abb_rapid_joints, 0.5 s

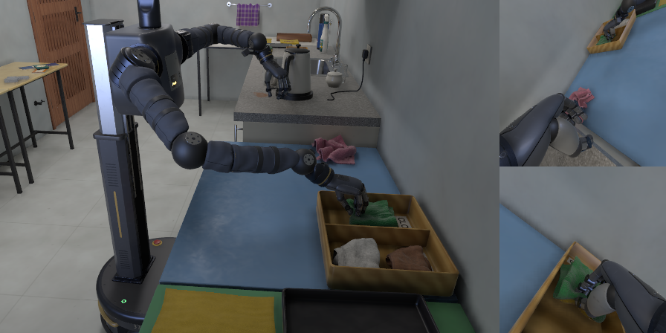R joints 54 40 -64 68 30 -31 42, 736 -290 52, 32 2 -95, 94 6 32, 3, tips 12 34 125, 21 50 126, 4 54 127, -12 52 120, -28 49 110. L joints 96 82 -94 128 80 -55 20, 448 271 222, 0 0 -100, -86 51 0, 29, tips 15 -25 124, 21 -69 126, 4 -69 125, -13 -70 121, -27 -72 110. Torso joints 689. Base. Camera 558 -1333 670, -11 89 -43, 99 14 2
T_ROB_R: MoveAbsJ [54.0,39.8,-64.4,68.2,30.2,-31.4,42.3], vmax, fine, tool0;
T_ROB_R: g_MoveTo 3.4;
T_ROB_R: Set_thumb [11.5,33.7,124.9];
T_ROB_R: Set_index [21.5,50.4,125.7];
T_ROB_R: Set_middle [4.3,53.9,126.6];
T_ROB_R: Set_ring [-12.4,52.3,120.2];
T_ROB_R: Set_little [-27.7,49.3,109.5];
T_ROB_L: MoveAbsJ [95.5,81.6,-94.2,128.2,79.7,-55.2,19.6], vmax, fine, tool0;
T_ROB_L: g_MoveTo 29.1;
T_ROB_L: Set_thumb [14.5,-24.8,124.2];
T_ROB_L: Set_index [20.9,-68.9,125.6];
T_ROB_L: Set_middle [3.7,-68.9,125.3];
T_ROB_L: Set_ring [-12.6,-69.5,121.4];
T_ROB_L: Set_little [-27.1,-71.7,109.5];
Set_torso [688.9];
Set_base [0.0,0.0,0.0];

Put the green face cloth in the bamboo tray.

T_ROB_R: MoveAbsJ [56.1,39.7,-66.3,67.3,36.3,-34.1,38.5], vmax, fine, tool0;
T_ROB_R: g_MoveTo 0.0;
T_ROB_R: Set_thumb [15.5,40.6,122.9];
T_ROB_R: Set_index [20.5,53.4,125.7];
T_ROB_R: Set_middle [4.3,55.9,124.6];
T_ROB_R: Set_ring [-12.4,58.4,121.2];
T_ROB_R: Set_little [-28.7,57.3,109.5];
T_ROB_L: MoveAbsJ [95.6,81.5,-94.2,128.2,79.7,-55.2,19.6], vmax, fine, tool0;
T_ROB_L: g_MoveTo 29.0;
T_ROB_L: Set_thumb [14.6,-24.6,124.2];
T_ROB_L: Set_index [20.9,-69.0,125.6];
T_ROB_L: Set_middle [3.8,-69.0,125.3];
T_ROB_L: Set_ring [-12.6,-69.6,121.3];
T_ROB_L: Set_little [-27.1,-71.9,109.5];
Set_base [-0.2,0.0,0.0];
